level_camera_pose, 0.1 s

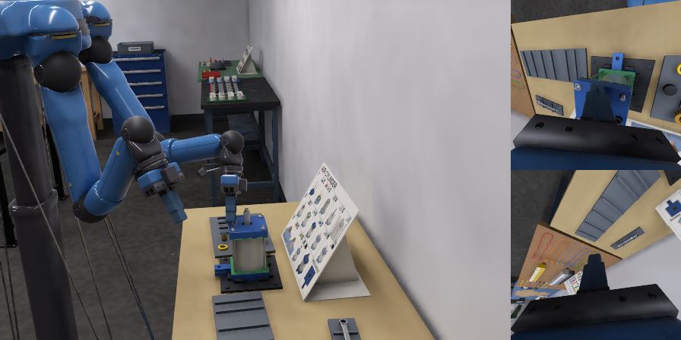R -194 510 1177, 41 86 -30, 59 0 81, 0. L -94 651 1485, -4 91 -42, 8 42 90, 1. Base. Camera 843, -1 32 95, 100 3 0
R451628544541586470559500581000 L476663621496591458508542590001 B500500500

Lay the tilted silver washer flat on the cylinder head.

L476663621496591458508542590010
